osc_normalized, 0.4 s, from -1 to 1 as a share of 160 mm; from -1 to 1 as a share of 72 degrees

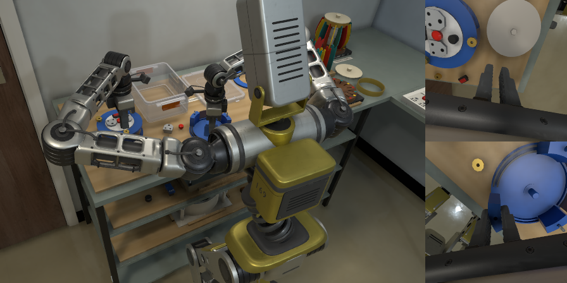R 331 19 907, -1 0 -100, 90 -43 -1, 17. L 372 311 982, 0 0 -100, -100 -2 0, 12. Base. Camera -514 495 1705, 65 -37 -66, -44 -89 7

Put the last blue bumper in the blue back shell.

[-0.002, 0.000, -0.067, 0.000, 0.000, 0.000, 1.00, 0.000, 0.000, 0.000, 0.000, 0.000, 0.000, 0.78, 0.000, 0.000, 0.000]
